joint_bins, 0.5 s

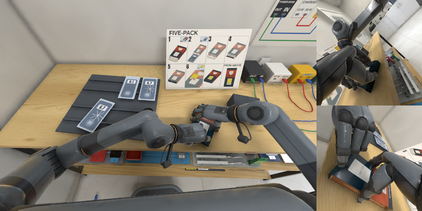R joints -22 52 9 123 -102 61 135, 394 -235 24, 12 4 -99, 60 80 10, 96, tips 17 -12 122, 29 102 125, 6 100 125, -17 101 121. L joints 31 29 -59 116 -132 39 161, 317 -184 36, 22 -41 -89, -1 91 -42, 8, tips 25 -29 123, 26 -71 124, 6 -36 73, -12 -33 68. Torso joints 636. Base. Head -4 53. Camera 124 -5 533, 60 -4 -80, -7 -100 0

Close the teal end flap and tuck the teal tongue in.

128 128 128 128 128 128 128 217 128 128 128 128 128 128 128 127 129 128 128 128 115 123 135 127 133 134 109 20 128 128 128 128 127 128 128 128 128 128 128 128 129 128 128 128 128 128
